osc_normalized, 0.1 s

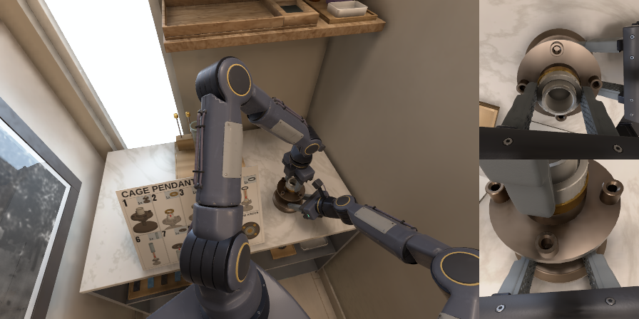R 451 286 767, -8 71 -70, 99 12 0, 50. L 447 323 855, 1 0 -100, -15 -99 0, 47. Base. Head 54 50. Camera 17 63 1541, 38 52 -77, 81 -59 0

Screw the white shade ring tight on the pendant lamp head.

[0.000, 0.000, 0.000, 0.000, 0.000, 0.000, 0.09, 0.003, 0.005, 0.000, 0.000, 0.000, 0.000, -0.06, 0.000, 0.000, 0.000, 0.000, 0.000]
